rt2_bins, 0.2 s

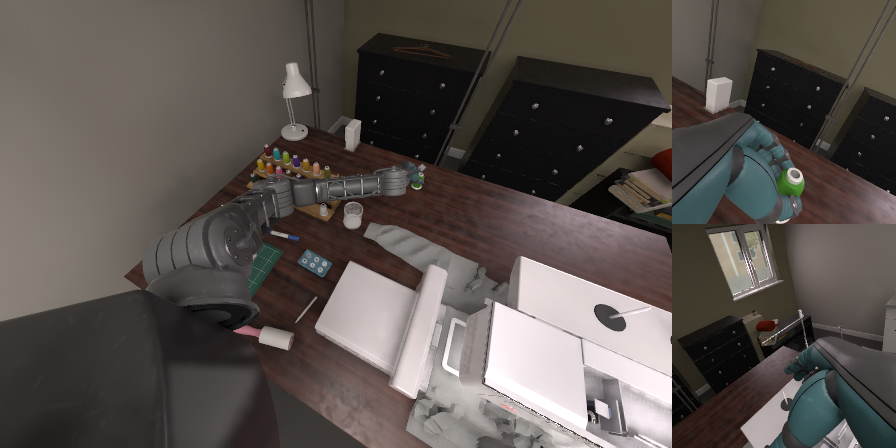R 510 -66 693, 16 71 -68, 98 -22 -1, 96, tips 15 -12 123, 21 106 124, 4 106 125, -13 107 122. L 640 592 255, 78 -4 -62, -5 -100 0, 24, tips 16 -26 124, 24 -65 125, 6 -66 125, -10 -43 56. Base. Camera 179 70 846, 15 55 -82, 97 -26 0

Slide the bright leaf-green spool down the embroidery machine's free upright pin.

0 128 128 128 128 128 128 0 128 128 128 128 128 128 128 128 128 128 128 128 128 128 128 128 128 128 229 128 128 128 128 128 128 128 128 128 128 128 128 123 121 111
